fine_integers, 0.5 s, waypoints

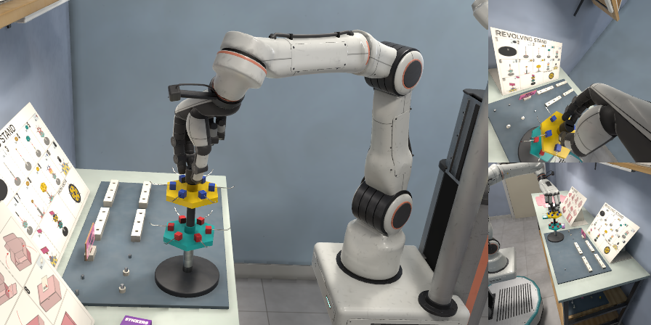R 534 143 279, 1 -2 -100, 38 -92 2, 27, tips 22 42 176, 34 88 178, 9 93 178, -14 61 79, -31 60 72. Base. Camera 543 1111 721, -11 -91 -40, -99 8 9
53362,14282,27852,30634,6102,32,2664,2194,4213,17643,3440,8751,17840,922,9263,17846,-1420,6111,7896,-3135,5960,7176,0,0,0

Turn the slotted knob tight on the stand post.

53088,14231,28080,26605,16684,196,3844,2091,3682,17643,3413,9602,17811,922,9663,17746,-1403,5866,9009,-3079,5711,8120,-40,3,6
